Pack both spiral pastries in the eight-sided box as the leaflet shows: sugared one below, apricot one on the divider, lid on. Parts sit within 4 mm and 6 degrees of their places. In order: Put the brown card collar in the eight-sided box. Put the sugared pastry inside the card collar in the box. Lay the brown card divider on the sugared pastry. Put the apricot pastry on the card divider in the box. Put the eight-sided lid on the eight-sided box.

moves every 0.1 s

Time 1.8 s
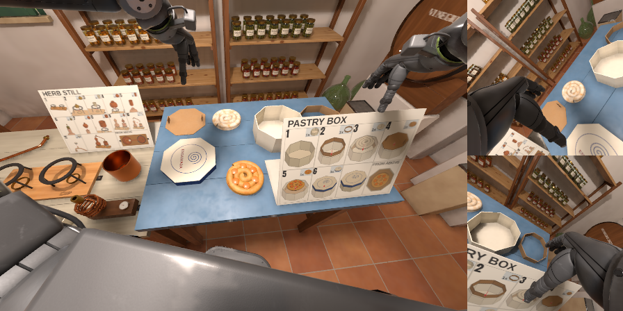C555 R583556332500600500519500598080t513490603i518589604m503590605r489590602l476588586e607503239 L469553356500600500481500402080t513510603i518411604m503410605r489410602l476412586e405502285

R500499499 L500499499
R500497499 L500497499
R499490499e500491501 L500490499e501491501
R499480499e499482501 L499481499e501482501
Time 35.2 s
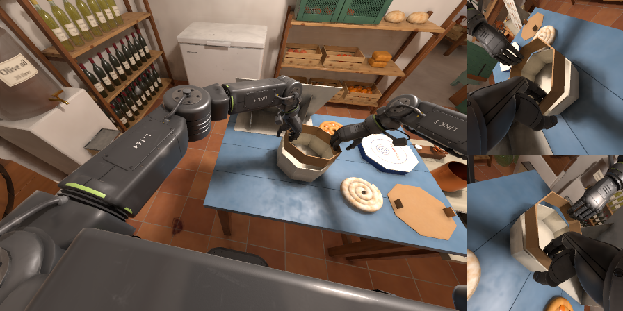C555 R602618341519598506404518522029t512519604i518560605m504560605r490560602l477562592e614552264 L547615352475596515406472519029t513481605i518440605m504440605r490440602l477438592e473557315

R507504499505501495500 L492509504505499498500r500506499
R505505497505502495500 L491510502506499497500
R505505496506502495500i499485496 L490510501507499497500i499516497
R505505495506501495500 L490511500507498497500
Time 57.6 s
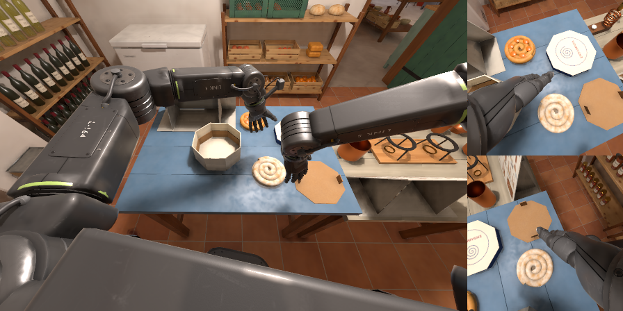C555 R541603320490570571554563445032t557574573i528614588m505622592r482615588l460597577e590521280 L530603346544570444502437423032t558426573i528386588m505378592r482385588l461403577e442549320

hold
hold
hold
R497508506i500501499m500496503r500496504 L503508493i500501501m500505504r500505504l501503503
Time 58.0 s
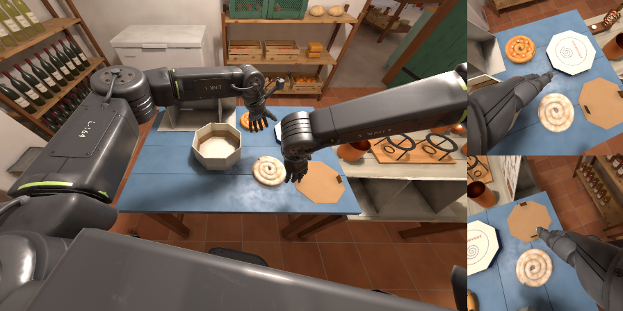C555 R541603320490570571554564445032t557574573i528614588m505622592r482615588l460597577e590521281 L530603346544570444502437423032t558426573i528386588m505378592r482385588l461403577e442549320

R494517511i499496503m500495504r501494505l501495503 L505517486i499507505m500507506r501506506l501505504
R493529514i499492505m500494505l502492506 L506529483i499509506m500508506r501508506
R493537513499501500500i499492506m500494505r501495504l501497502 L505537486i499503502l501504503
R495541508r500496502l501497502 L503541491i500501501m500502501r500501500l500501501
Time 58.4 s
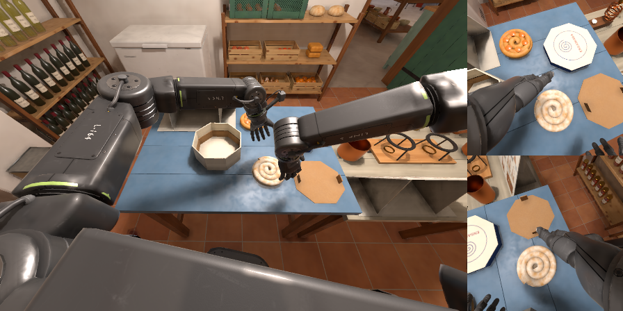C555 R539611325490570570554563445025t557574573i527607593m505615598r483609594l462591581e587527286 L532611342544570444502437423024t558426573i527393593m505386599r483393595l462408581e443553320

R497541503m500499501r500499501l500499501 L502541495i500501501m500501501r500500501l501502501
R499536500t498501499i500497501m500497501r500497502l501497502e492522511 L500536497
R500529498t501500500i500499500m500499500r500499500l500499501 L500529497r500501501l500501501
R500518498t501500500i500501499 L499519498r500501500
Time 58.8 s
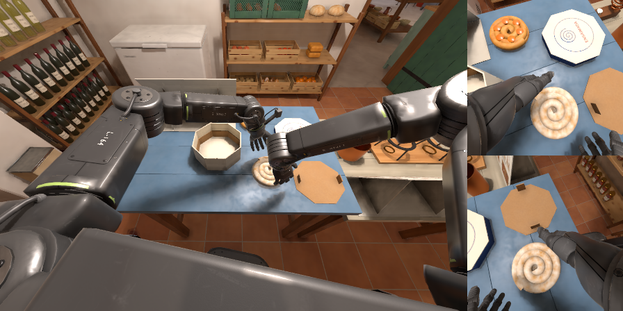C555 R539624326491571570554563444021t557574572i526604595m505612600r483605596l463589583e583535290 L532624341544570444502437423023t558426573i527394594m505387600r483393596l463410582e445560320

Rt501499500r500501499
hold
R500500499
L500499499
hold
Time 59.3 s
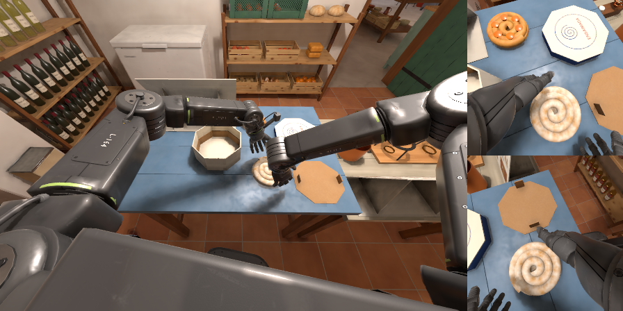C555 R539627326490571570554563444023t558573572i527606594m505612600r483606595l462589583e583537291 L532627341544570444502437423023t558426573i527394594m505387600r483394595l462410583e445561320

R500503499 L500503499500501500500
R500510499501500500500 L500510499
R500517499 L500516498500502500500
R500520499 L500520498
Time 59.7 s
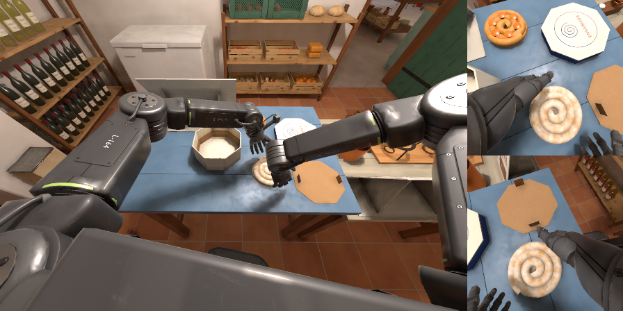C555 R539630326490570570554563444023t558573572i527606594m505612600r483606595l462589583e583539291 L532630341543570443501437423023t558426573i527394594m505387600r483394595l462410583e446563319

R499520499 L500520498
R499519499 L500519498
R498515502 L501515496
R497509505 L502508493
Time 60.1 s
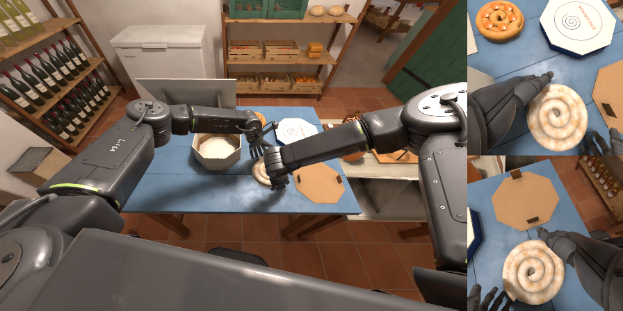C555 R539636326490570571554563444023t558573572i527606594m505612600r483606595l462589583e581544293 L532636341543570443500436423023t558426573i527394594m505387600r483394595l462410583e447567319

R496503508 L503503489
R495500509 L504501488
R496500508501500501500 L503500491
R498499505503500502500 L502499494497500499500
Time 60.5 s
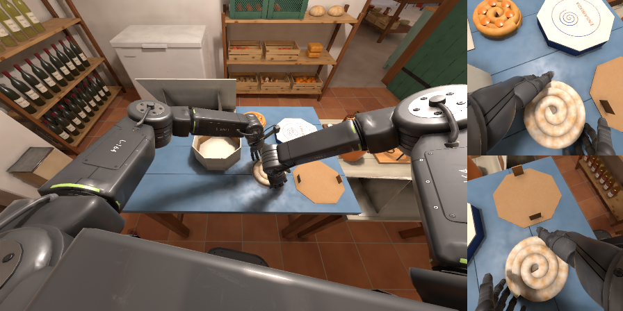C555 R537638329491571570554563444025t558573572i527606594m506616598r483609593l462589583e580545294 L534637338543571443501437422024t558426573i527394594m505385598r483392594l462410583e447567319

R499496501506500503500m499496503r500497502e510507496 L501496497494500498500
R500491499510500504500r501496503e517505493 L500490500490500497500m500504503r500503502
R501483497512500506500m498494504r501495504 L499483502488500496500m500505503r501504503
R502474496514500506500m499493505r501494505 L499474502487500495500m500506504r501505504
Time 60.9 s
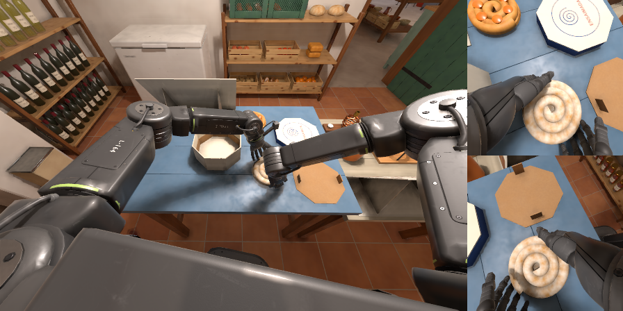C555 R537635329488565575551569449025t558573572i527606594m505616597r482610593l462589583e584546291 L534635338544564438499431428025t558426573i527394594m504383597r482390593l462410583e447568318

R502464495513500506500r501493505 L499465502488500495500m500507504r501506504
R501455495513500506500m500492505r501492505 L499455501488500495500m500507505r501507505
R499449498511498505500r502492505 L496449502489498495500m500508505r501508505
R496447502510494505500m500492505r502492505e515470483 L491447503490495496500r501508505
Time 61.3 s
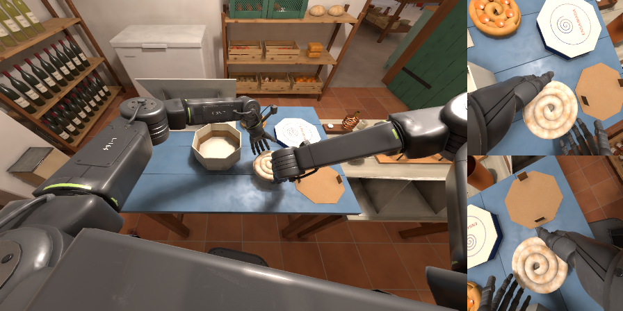C555 R538623327485554583547577458024t558573572i527606594m504615599r482608594l462589583e591540287 L533623339547555431497423436024t558426573i527394594m504384598r483391593l462410583e445565319

R490453507508489503500 L484453504493490496500m500509505r501509505
R484465512505484502500r501492505 L476465504495485497500e468482499
R479477516503480501500m500492505r501491505 L470479505497481498500m500508505r501509505
R477487519502478501500 L468488506498479499500
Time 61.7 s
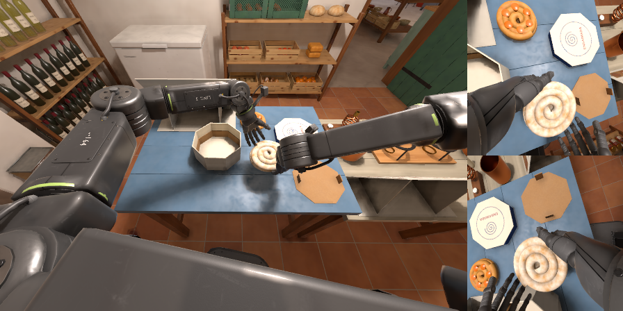C555 R535609329472549583550581469024t558573572i527606594m505614599r483608594l462589583e593531283 L527608342558549435503420441023t558426573i527394594m504387599r483393595l462410583e434558319

R477493520502477501500 L469494505498478499500
R477495521502477502500m500492504r501492504 L469496504498478498500
R477496520503477502500e495498503 L470498504498478498500m501507504
R476496520502477502500 L470498504498478498500r500508504
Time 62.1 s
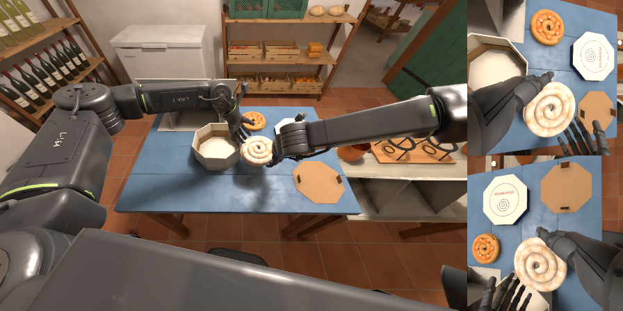C555 R526607336449549571557581485023t558573572i527606594m505612600r483606595l462589583e592530283 L515606346575549455519419444023t558426573i527394594m504387600r483394595l462410583e420555316

R475496520502477501500 L471498504498478499500
R474497521501477501500 L471498504499478499500
R474497521502477502500m500494503 L472498504499478499500
R474497521502477502500m500495503 L473497504499478498500
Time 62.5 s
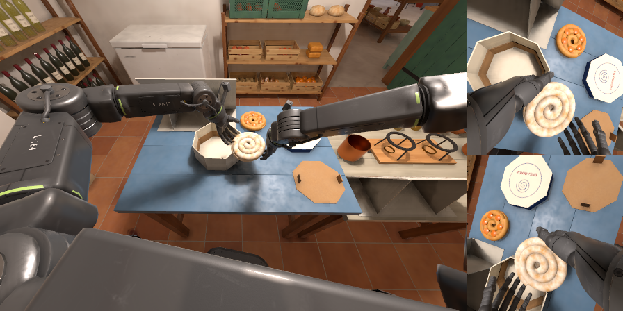C555 R518606343432549554559581500023t558573572i527606594m505611600r483605596l462589583e588529286 L504606350584549477534419452022t558426573i527394594m505388600r483395595l462410583e410553311

R474497520501477502500r500494503 L474497504499478498500e478494488
R473497520501477502500r500495503e488504508 L474498504499478498500r499506504e481494488
R472496521501477502500m500496503e483512512 L474498504500477499500
R472496521502477502500 L474498504500477499500m500505503r499505504
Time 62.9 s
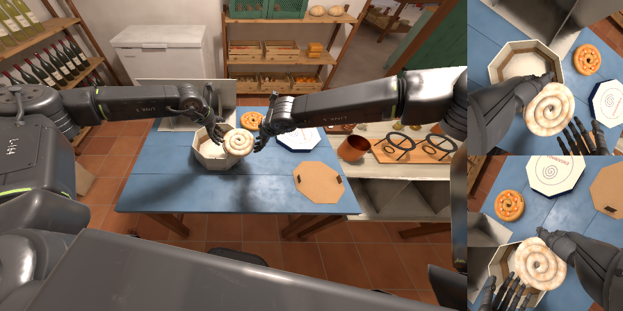C555 R509606349420549534556581516023t558573572i527606594m504612600r483605596l462589583e583531289 L494606353587548500545419462022t558426573i527394594m505389601r483395596l462410583e403551306

R471496521501477502500 L475497505500477499500m500504503r500505503
R471497520501477502500m500496502r500495503 L476497505500478499500
R470497520501477502500 L476498505500478498500m501504502
R470498520501477502500 L477498505500478498500r500504502
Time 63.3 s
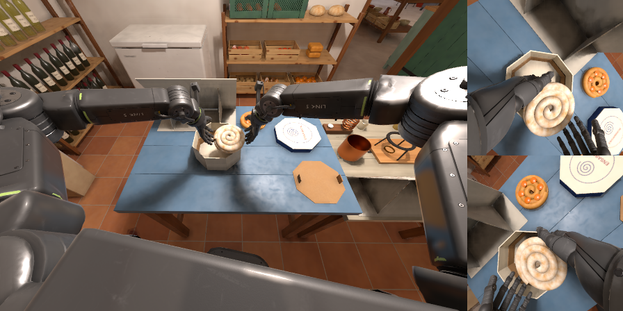C555 R501605355414549514551581529023t558573572i527606594m504612600r483606595l462589583e577540294 L486605355585549520553419474022t558426573i527394594m504388601r483395596l462410583e397550302

R471497519501478502500 L478498505500478499500m501503502
R472497517500479502500 L480497505500479499500m500503502
R475498514500482502500 L483498504500482499500
R480498510500486502500m501497502r500496503 L487498503500486499500m500503501r501504502
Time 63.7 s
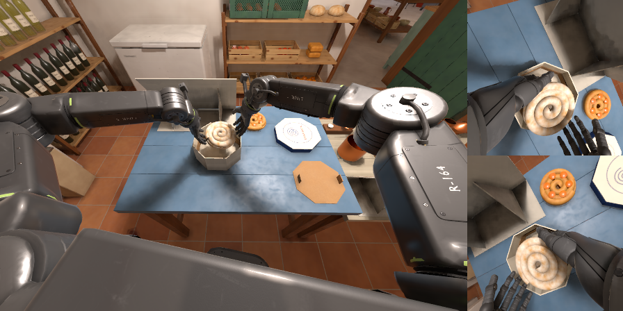C555 R492605362413549491542581541023t558573572i527606594m504612600r483605596l462589583e566549298 L478605358577548541557419488022t558426573i527394594m505388601r482395596l462410583e394550300

R486499505501491502500 L492498502501490499500
R492498501500495502500 Lr501503502
Rm501497501 Lm500502501
R498498498
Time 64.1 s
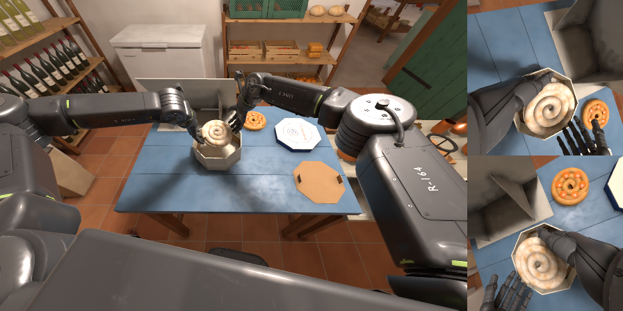C555 R488605364414548482536581545023t558573572i527606594m505612600r483606596l462589583e561552299 L474604359572548550558419494023t558426573i527394594m505388600r483394595l462410583e394551299

Rr500496502
Rm500498501 Lm500502502
R498500497 L502500500
R497506497501500499500r500496502 L503506501499500501500
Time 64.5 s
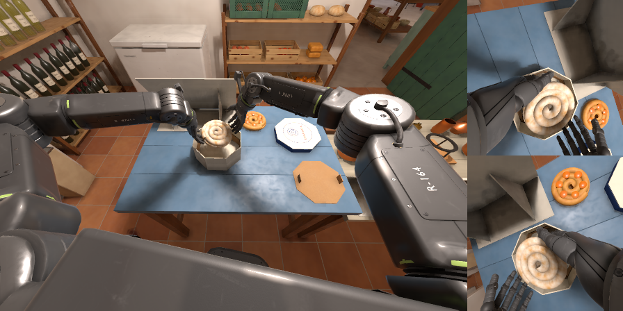C555 R487605364414548482536581545023t558573572i527606594m505612600r483606596l462589583e560552299 L474605359572548550558419494023t558426573i527394594m505387600r483393595l462410583e394551299

R496514497502500497500m500498502 L504514502498500504500
R495522497503500496500 L505522502498500505500e513503512
R495528497503500495500m501498502r500496502 L505528501499500505500m500503501
R495532496503500495500 L505531501499500505500r500505503
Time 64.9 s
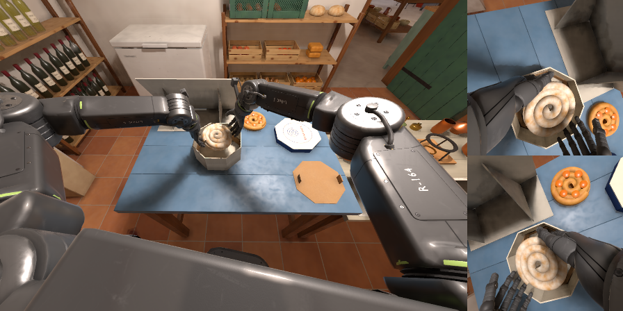C555 R486612364417553484540578548023t558573572i527606594m504613600r483606595l462589583e558555299 L475612360570553548562422496023t558426573i527394594m505387600r483394595l462410583e397552302

R495532496502500496500e488521499 L505533500498500505500
R496532495502500496500e489524499 L505531500498500505500
R496530495503500495500e490525498 L506530500498500505500
R495528495504500494500e488522498 L506527501498500506500
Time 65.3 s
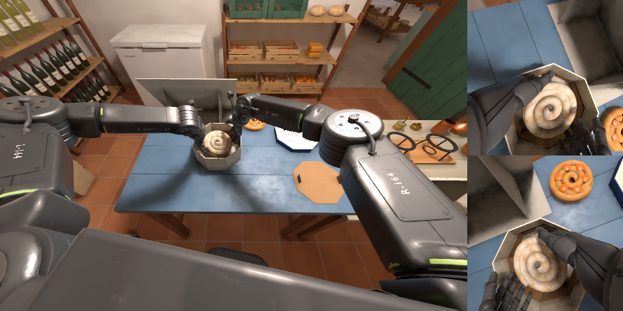C555 R486622364420558485544575550023t558573572i527606594m505613600r483606595l462589583e555561299 L475622360566558547567426498023t558426573i527394594m505388599r483394595l462410583e402556306

R494525495504500493500e486519498 L507524501498500507500m500502502r501505502
R494521495503500493500e486517497 L506521501498500507500
R495519496503500494500m500497501e486517497 L505519501498500506500
R496516496r501496503e490517496 L504516500499500504500
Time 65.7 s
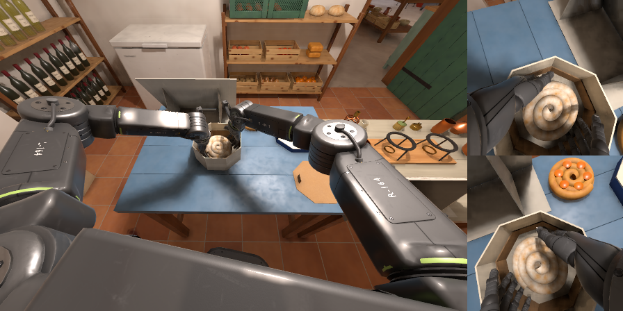C555 R484631363425565487550568553023t558573572i527606594m505613600r483606595l462589583e551567298 L477631360561565545573432500023t558426573i527394594m505387600r483394595l462410583e408558309

R498512497e493515497 L504512500
R499507497 L503507500
R499503497r501495503 Lr501504503
L502500499
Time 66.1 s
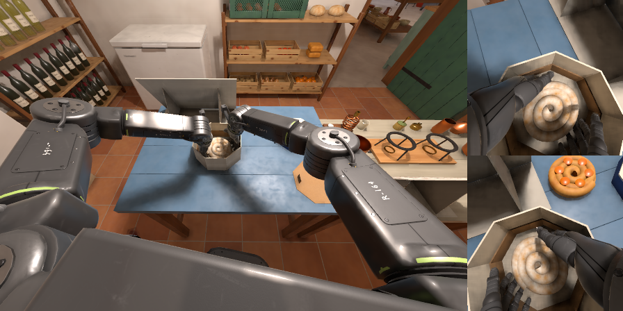C555 R484635363427567488552566554023t558573572i527606594m505613599r483606595l462589583e550570298 L477635361559567544575434501023t558426573i527394594m505387600r483394595l462410583e410560310

hold
Lr501505503
Rm500498502
R499498499499502499500i501506496m500506497r500503498l499505496 L501499501499498500500i500494495m500494496r500496498l499494496
R498498501498504497500i501508494m500510493r499508494l498507494 L500498502497496500500i501492494m500490492r499492495l498493494
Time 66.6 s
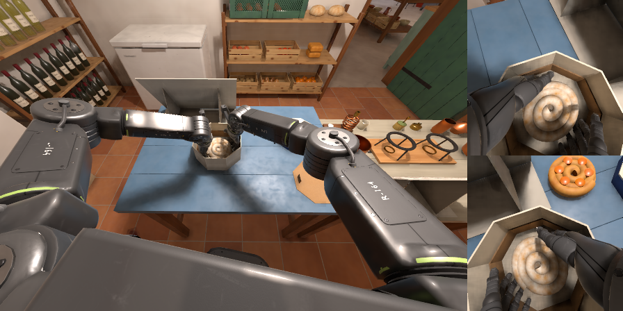C555 R484635363427567488553566553025t558573572i527608593m505614599r483607595l462591582e550570298 L477635361559567545575434501024t558426573i527393593m505386599r483393595l462408582e410560310

R498498504497506496500r499509494 L499498504495494501500m500490492r499492494
R499498505497507495500r499506495e477503497 L497499505494493501500m500496496
R500499503497506495500m500501499e478504497 L498499504494494501500
R500499501
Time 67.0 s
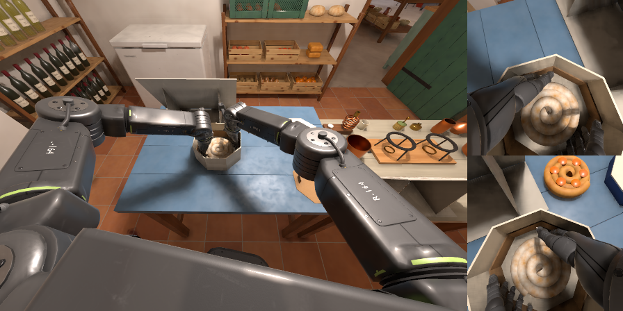C555 R483635365430571491560565547032t558573572i528614588m505623593r482615589l460596577e543571297 L476636362555571544575435511032t558426573i528386588m505378592r482385589l460403577e412560311

hold
L500499498
hold
hold
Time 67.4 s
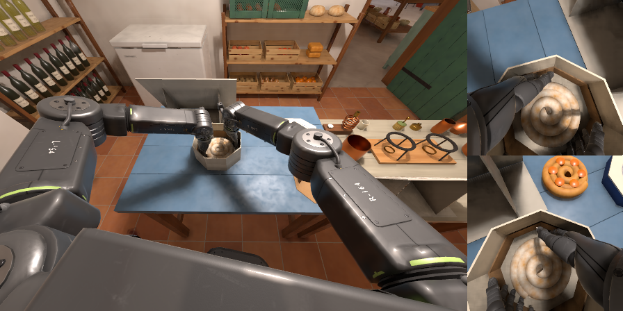C555 R483636366431572491561565545032t558573572i528614588m505623593r482616588l460596577e541571297 L476636363554572544575435513032t558426573i528386588m505378592r482385589l460403577e412560311

hold
hold
R502499498
R503498497
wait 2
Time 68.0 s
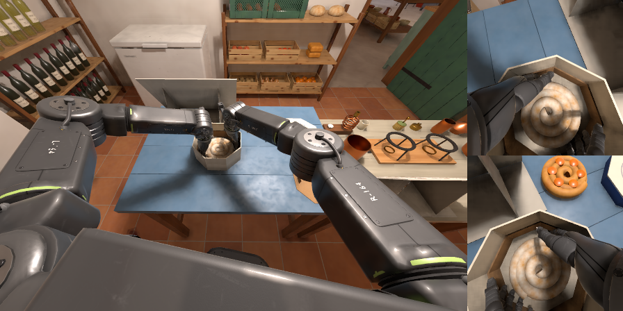C555 R483635365431572491561565545032t558573572i528614588m505623593r482616588l460596577e542571297 L476636363554572544575435513032t558426573i528386588m505378592r482385589l460403577e412560311

R501499498
hold
hold
R501487498 L501487499
R501474498 L501474499
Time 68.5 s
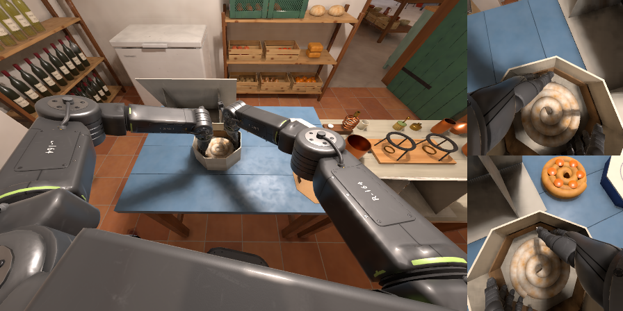C555 R483633365431572491561565545032t558573572i528614588m505623593r482616588l460596577e543570297 L476634362554572544575435513032t558426573i528386588m505378592r482385589l460403577e412559311

R501461498 L501461499
R502455498 L501454499
R501451498 L501451499
R504451497500502501500 L503452498500499500500
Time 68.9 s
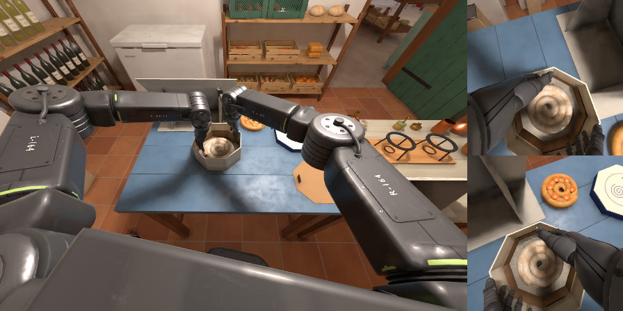C555 R483618365431572492562564545032t558573572i528614588m505623593r482616588l460596577e547562299 L476618363554572544575435513032t558426573i528386588m505378592r482385589l460403577e409553310

R517454494497513504500 L512456495499492496500e510460503
R533459491494526507500 L523462492498483492500e517461506
R552468487491540511500 L536470488497473488500e526466509
R565476483489549514500 L544478485496466486500e531478511
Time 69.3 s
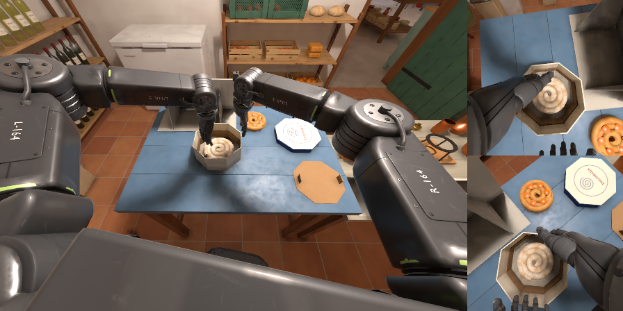C555 R493606364426567507566571525032t558573572i528614588m505623593r482616588l460596577e562555299 L482607361552568552566430526032t558426573i528386588m505378592r482385589l460403577e414541312

R571482480488553515500e572485481 L547484483495463484500e534486512
R571484479487554515500e566483476 L547486482494463484500
R570486478486554515500 L546488481494464484500
R569487477486553514500 L544488481493465485500
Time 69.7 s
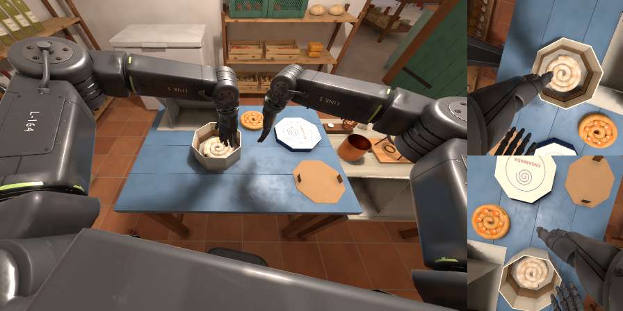C555 R519598357434557550547582469032t558573572i528614588m505623593r482616588l460596577e585548291 L499600355535563569529423556032t558426573i528386588m505378592r482385589l460403577e424536315

R569488476486551514500 L544488480492465486500
R569489475485550514500 L544489479492466486500
R568490474485550514500 L544490479491466487500e534496506
R566490473485550514500 L544489479491467487500
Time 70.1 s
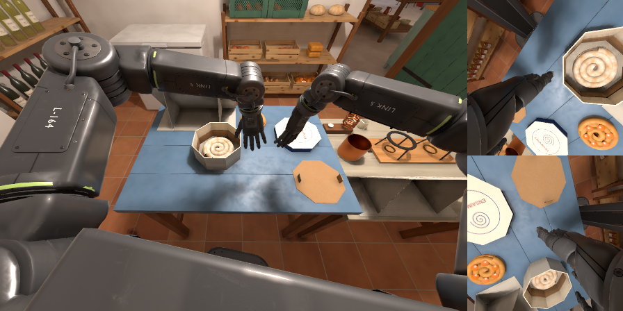C555 R544595350463558572504579439032t558573572i528614588m505623593r482616588l460596577e603547278 L514597348515567573491428568032t558426573i528386588m505378592r482385589l460403577e435536318

R565490471484550513500 L544489478490467487500
R564490469484549513500 L544489477489467487500
R564490468483549514500 L544489477488467488500
R563491467483550514500 L545488476488466489500
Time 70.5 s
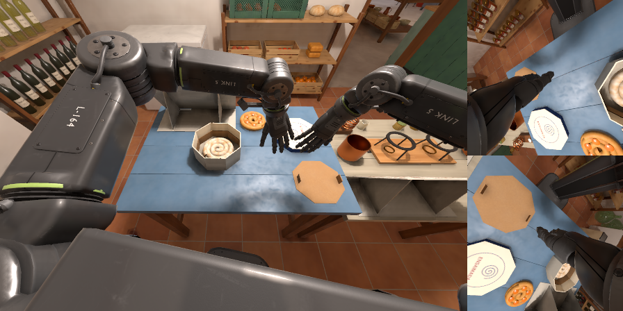C555 R567592339496569573454563438032t558573572i528614588m505623593r482616588l460596577e615547263 L529594341497575566453441566032t558426573i528386588m505378592r482385589l460403577e448536319

R562490466482550514500 L546488475487466489500
R561489465482551514500 L547487474486466489500
R560488464481551514500 L549486474485466489500
R559488463480552514500 L550485474484466489500
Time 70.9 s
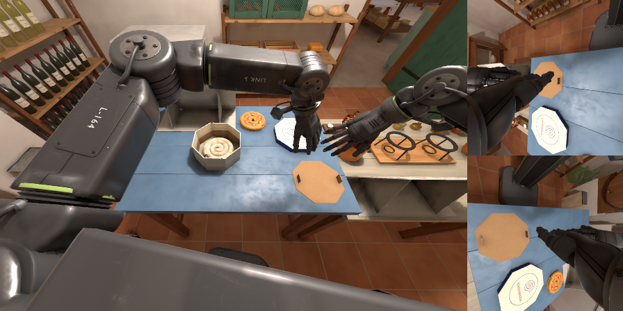C555 R589589327521584550415541467032t558573572i528614588m505623593r482616588l460596577e622547247 L545590331483587547423458548032t558426573i528386588m505378592r482385589l460403577e461535317

R557488463480551514500 L551485474484466489500
R553487465480549513500e507497466 L549485475484467490500
R544489470483541511500e504492474 L540487479487473492500
R532491477487531508500e502489482 L530490484490479493500
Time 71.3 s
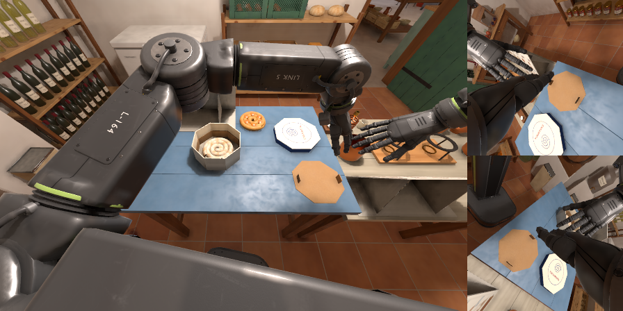C555 R607585314525595517404524512032t558573572i528614588m505623593r482616588l460596577e624546235 L561585322479595523406474522032t558426573i528386588m505378592r482385589l460403577e474535313

R518494486492519504500e501493489 L517494490494488495500
Re500496497
R501499498
R499499500500500500500
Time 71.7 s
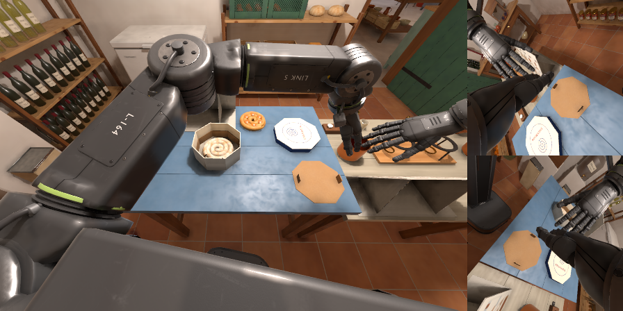C555 R610584312525596509405522522032t558573572i528614588m505623593r482616588l460596577e625544232 L565585321480596518404478516032t558426573i528386588m505378592r482385589l460403577e477535312

hold
hold
hold
hold
R497499499 L497499500
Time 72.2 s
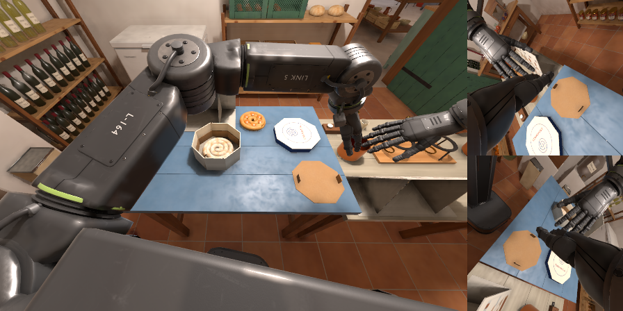C555 R610585312524597509405522522032t558573572i528614588m505623593r482616588l460596577e625544232 L565584321481596518404478516032t558426573i528386588m505378592r482385589l460403577e477535312

R496499500
L497499499
hold
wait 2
Lt500501500
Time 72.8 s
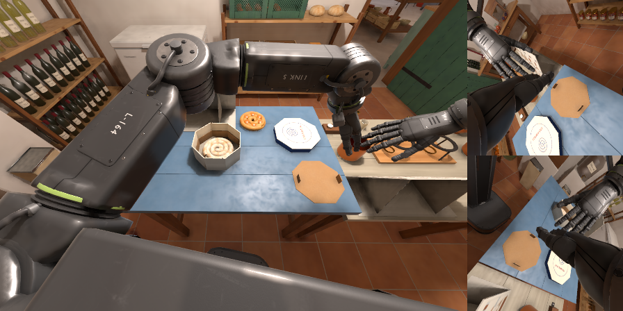C555 R610584312524597509405522522032t558573572i528614588m505623593r482616588l460596577e625544232 L564584321481596518404478516032t558426573i528386588m505378592r482385589l460403577e477535312

Lt505512507i498504504m500503503r500501500
Lt500538523i494513510m499512508r502505504l502501502
Lt478563531i492516512m499520511r505513509l506501503
Lt456568522i493516510m499526509r506517510l510506507
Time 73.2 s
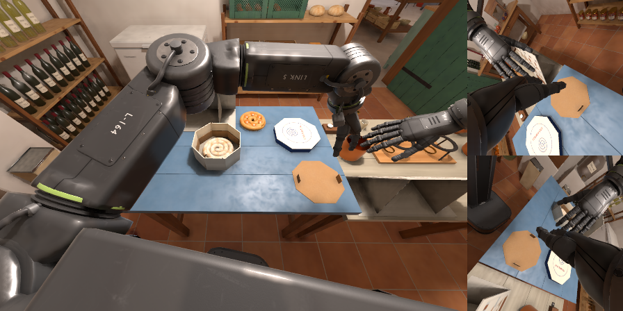C555 R610584312524597509405522522032t558573572i528614588m505623593r482616588l460596577e625544232 L564584321481596518404478516055t557462595i522397597m504390600r484391593l463404578e477535312

Lt460548508i496514507m499518505r505514508l511505506
Lt473526498i498509504m500512502r503512505l509503503
Ll506504503
Lt494504499
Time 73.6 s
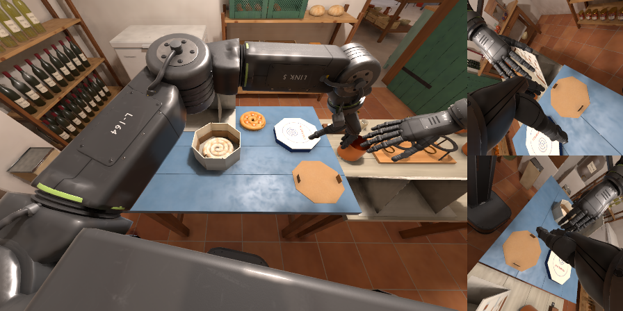C555 R610584312524597509405522522032t558573572i528614588m505623593r482616588l460596577e625544232 L564584321481596518404478516080t515510604i518410604m504410605r489408602l474410584e477535312

Lr500502500
Rt501499501i500499501
Rt505485510i497494505m499496503r501498501
Rt497457526i494486511m499487508r503493506l503499502
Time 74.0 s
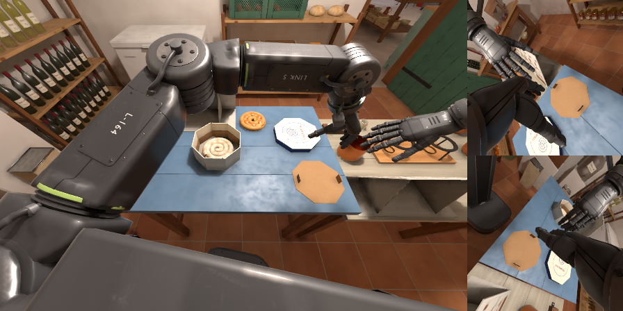C555 R610584312524597509405522522034t560570575i527612590m505622593r482615588l460596577e625544232 L564584321481596518404478516080t513511603i518411604m504411606r489410602l476412586e477535312

Rt472433531i492484512m499475511r505486509l508496506
Rt455435520i493484510m499474509r506481511l511495506
Rt462456506i496488506m499484504r505486507l512492507
Rt480478497m500492501r503489504l508495504
